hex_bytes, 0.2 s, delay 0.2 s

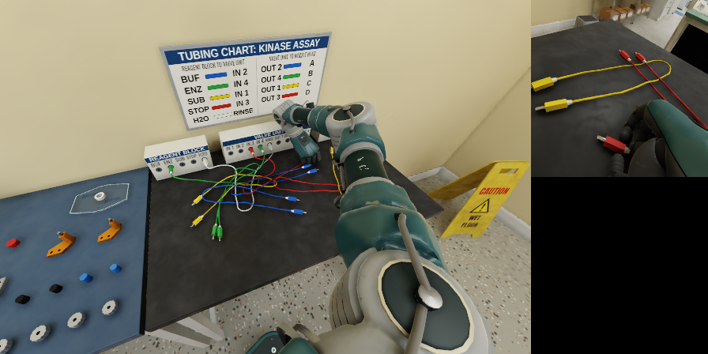R 183 533 611, 22 95 23, 58 6 -81, 9, tips 17 30 106, 18 64 108, 6 43 74, -10 40 66, -22 39 59. Base. Head -41 46. Camera 533, 0 72 69, 100 0 0

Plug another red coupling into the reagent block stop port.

8017FC808800800800E77800800800800800800800800800800800800800800800800800800800800
